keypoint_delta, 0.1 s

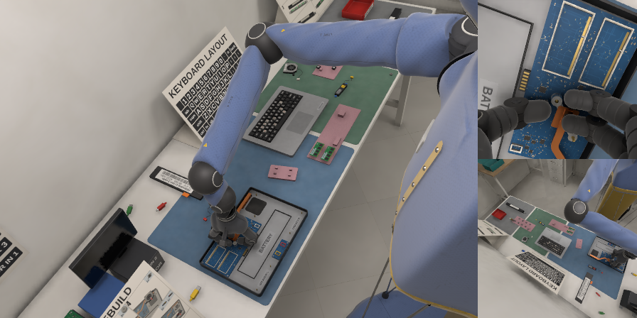R -188 1217 670, -1 100 5, -96 -3 28, 12, tips 0 -19 159, 15 16 160, -15 16 160. Base. Camera 1239, -11 77 63, 99 14 0

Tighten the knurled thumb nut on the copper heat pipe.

R500499500504499500494499498t500500500i500500500m500500500 B500500500
